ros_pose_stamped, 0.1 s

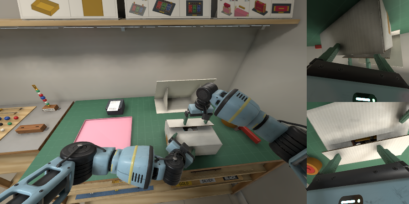R 548 -266 143, 4 0 -100, -3 100 0, 110. L 446 -181 101, 75 -48 -46, 65 69 32, 103. Base. Camera 133 -5 627, 78 -5 -62, -6 -100 0
right_pose: {position: {x: 0.5475, y: -0.2658, z: 0.1428}, orientation: {x: -0.014, y: 1.000, z: 0.002, w: 0.021}}
right_gripper: {position: 0.1100}
left_pose: {position: {x: 0.4464, y: -0.1808, z: 0.1010}, orientation: {x: 0.390, y: 0.759, z: -0.053, w: 0.518}}
left_gripper: {position: 0.1032}
base: {forward: 0.0000, left: 0.0000, turn_left: 0.000}

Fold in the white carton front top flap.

right_pose: {position: {x: 0.5427, y: -0.2664, z: 0.1238}, orientation: {x: -0.019, y: 1.000, z: -0.001, w: 0.017}}
left_pose: {position: {x: 0.4462, y: -0.1806, z: 0.0960}, orientation: {x: 0.388, y: 0.765, z: -0.059, w: 0.510}}
left_gripper: {position: 0.1028}
base: {forward: 0.0000, left: 0.0001, turn_left: 0.000}
